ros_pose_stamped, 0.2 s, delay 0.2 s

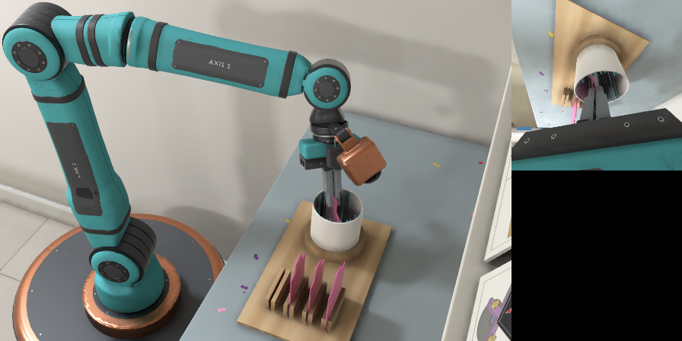R 518 238 1000, 36 -21 -91, 51 86 0, 2. Camera 1081 -457 1869, -56 49 -67, 66 75 0
pose: {position: {x: 0.5180, y: 0.2381, z: 1.0003}, orientation: {x: 0.258, y: 0.942, z: -0.055, w: 0.206}}
gripper: {position: 0.0016}

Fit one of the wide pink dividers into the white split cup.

pose: {position: {x: 0.5183, y: 0.2378, z: 0.9992}, orientation: {x: 0.258, y: 0.942, z: -0.055, w: 0.205}}
gripper: {position: 0.0096}
